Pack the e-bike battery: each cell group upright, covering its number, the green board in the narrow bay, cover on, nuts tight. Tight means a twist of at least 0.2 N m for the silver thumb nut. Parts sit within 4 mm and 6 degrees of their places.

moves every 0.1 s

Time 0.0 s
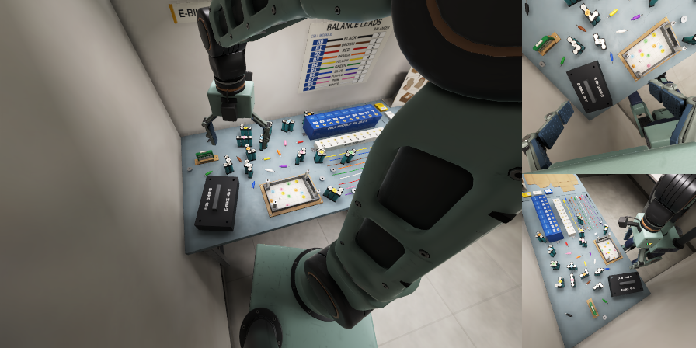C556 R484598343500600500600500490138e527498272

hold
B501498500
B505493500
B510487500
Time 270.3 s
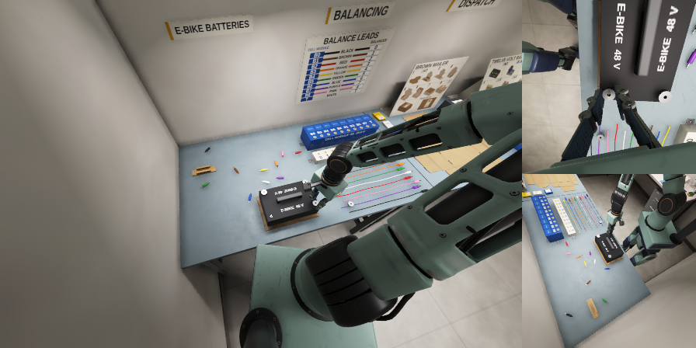C556 R556662324500600500453500588023e590521287

R500499500500557500500e482489505
R500499500500558500500
R500499500500559500500
R500499501500560500500e481490506
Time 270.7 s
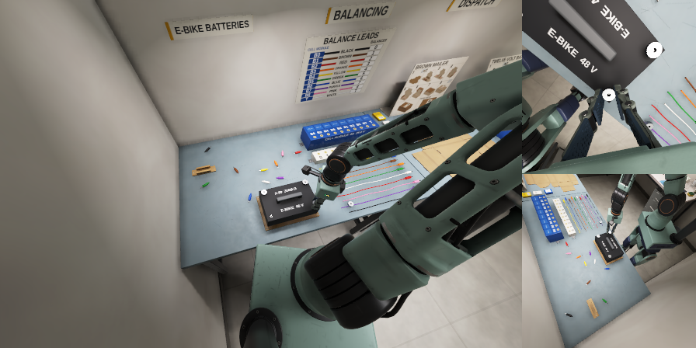C556 R556662324500600500538500592022e581516290

R500499501500558500500
R501499501500558500500
R501499501500559500500
R501499501500560500500
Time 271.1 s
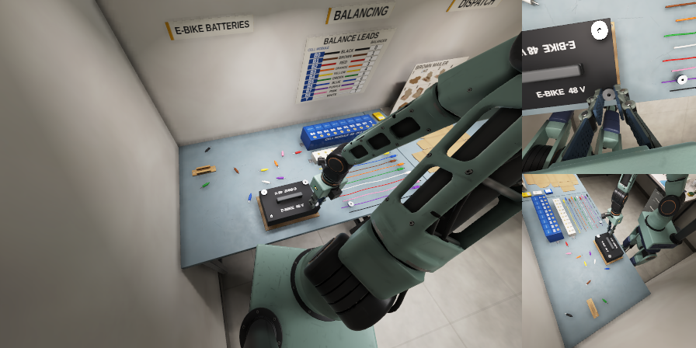C556 R556662324500600500596500529022e573512293

R501499501500558500500e482494503
R501499501500559500500
R501499501501559500500
R501499500501559500500
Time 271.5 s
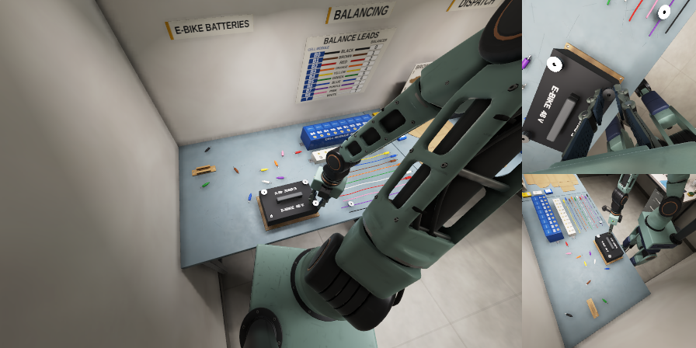C556 R556662324500600500583500444022e564510295

R501499500500559500500
R501499500500559500500e485497503
R501499500500559500500
R500500500500500500500
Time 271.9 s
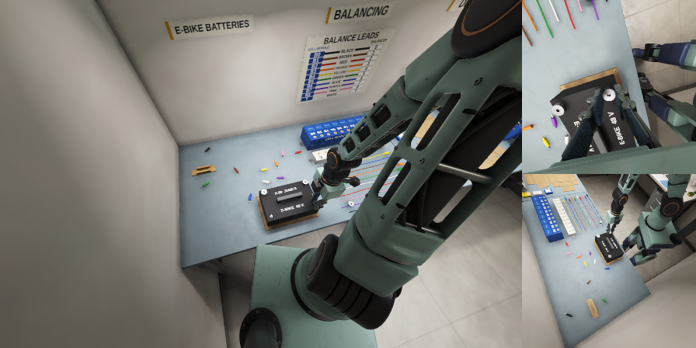C556 R556662324499600500511500401023e558509297

hold
hold
R501500500500499500492
hold
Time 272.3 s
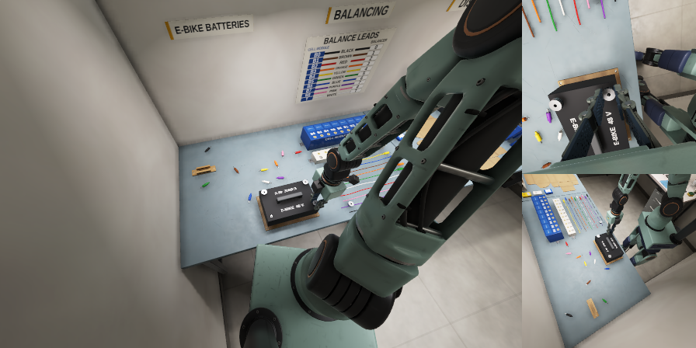C556 R556662324499600500531500405022e559509296

R501500500500500500513
hold
R500500500
hold
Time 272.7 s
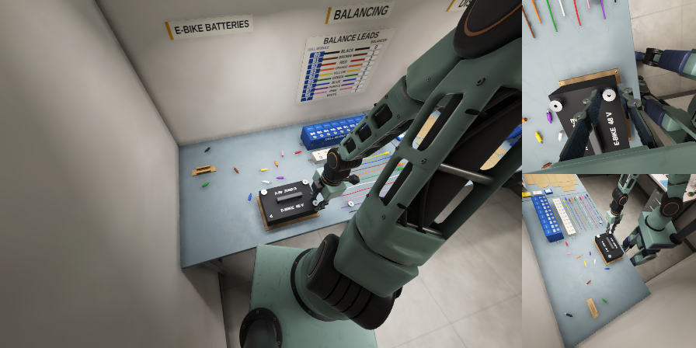C556 R556662325499600500531500405035e559509296

hold
hold
R500496500
R500491500
R500486499
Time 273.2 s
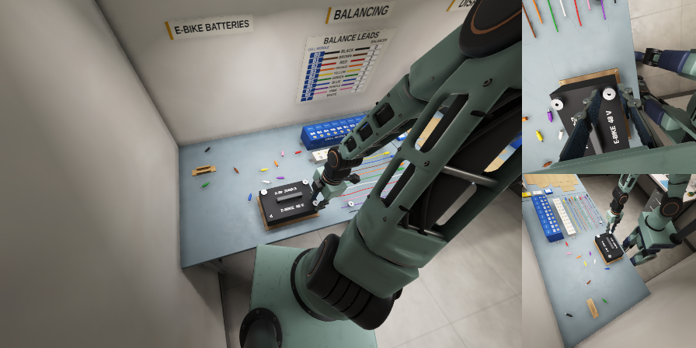C556 R556660324499600500531500405035e559508294

R500483499
R500486500
R500491500
hold
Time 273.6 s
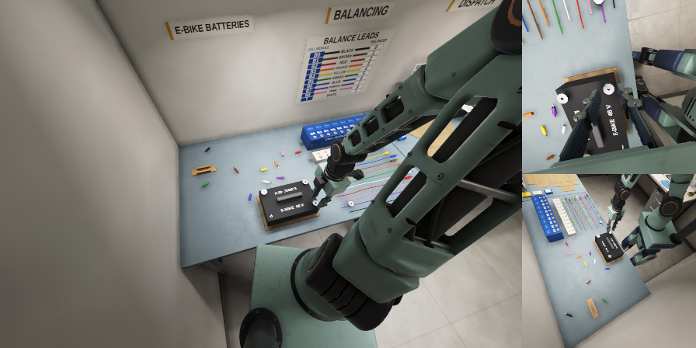C556 R556654324499600500531500405035e558505287

R500499500
hold
hold
B499500500
B492497500
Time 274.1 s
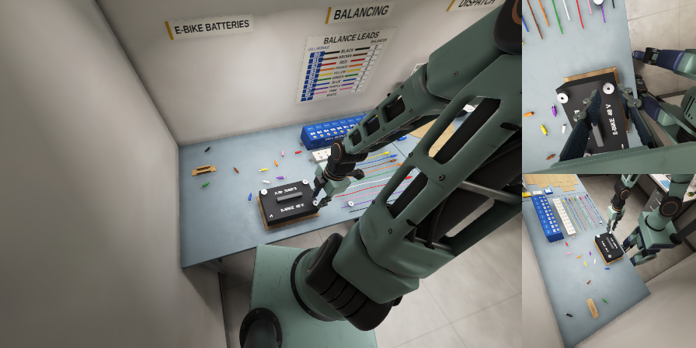C556 R556654324499600500531500405035e558505287

B481492501
B474489501
B478491500
hold
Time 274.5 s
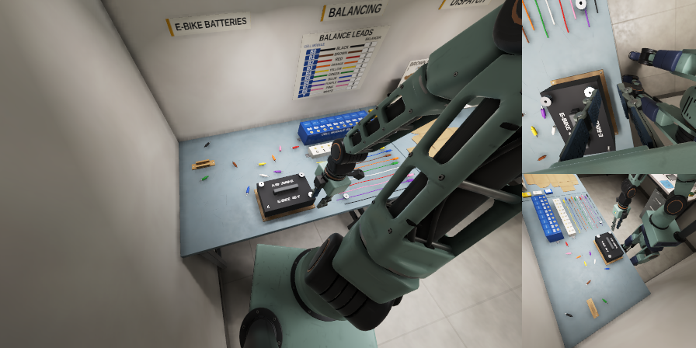C556 R556654325499600500531501405035e557505289

R499501503
hold
hold
hold
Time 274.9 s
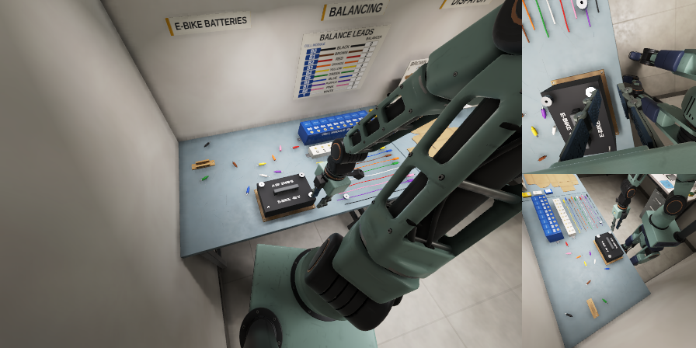C556 R556654324499600500531500405035e558505287

hold
R507500503500499500503
R516499506500496500500
R530498512500491500500
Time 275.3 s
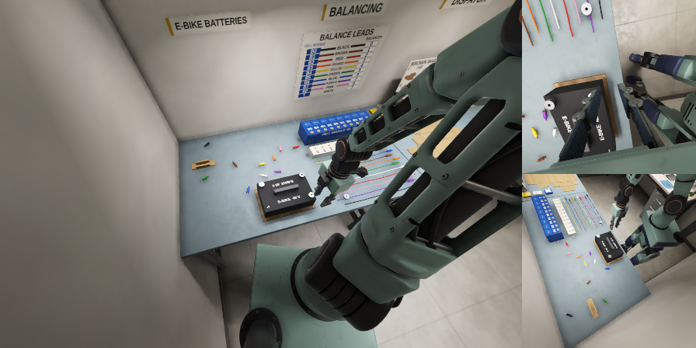C556 R559654326499600500534500406038e560505287

R542497517500486500500
R551496521500481499500
R556496523500478499500
R556496523500478499500e536516497
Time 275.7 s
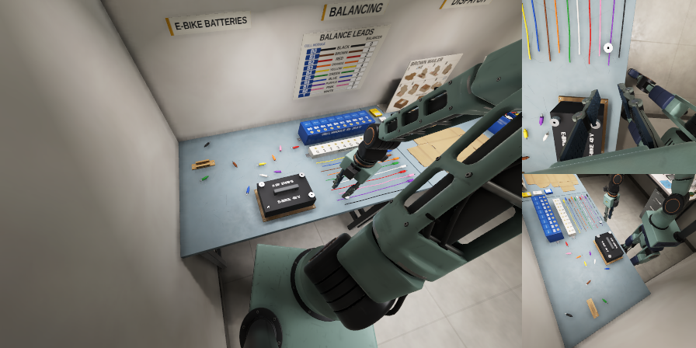C556 R583652336499600500561500421038e573509286

R552499520500480499500
R542506516501486499500
R529515512501492499500
R515525507
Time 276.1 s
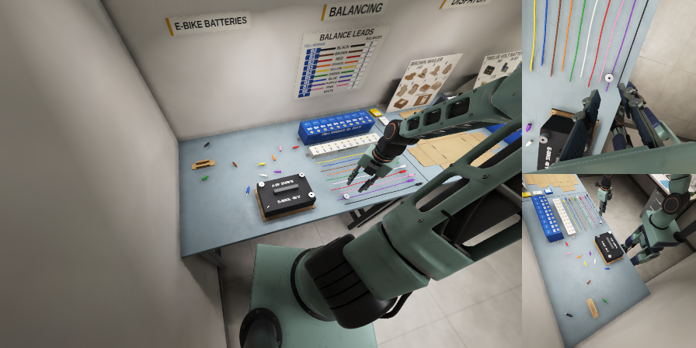C556 R599656342499600500574500433038e586518287

R504532503500499499500
R500535500
R499532500
R499524500
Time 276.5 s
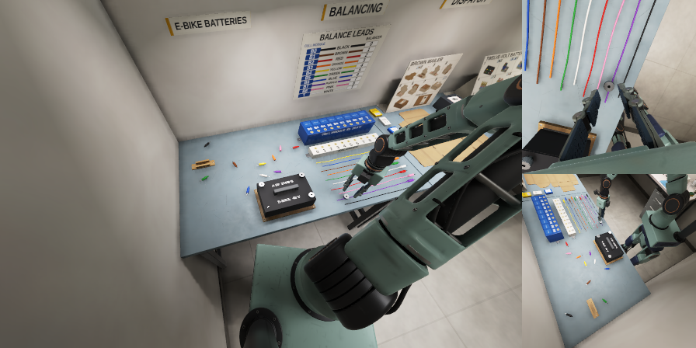C556 R599669342500600500575500433038e590526296

R499515500
R500507500
hold
hold
hold
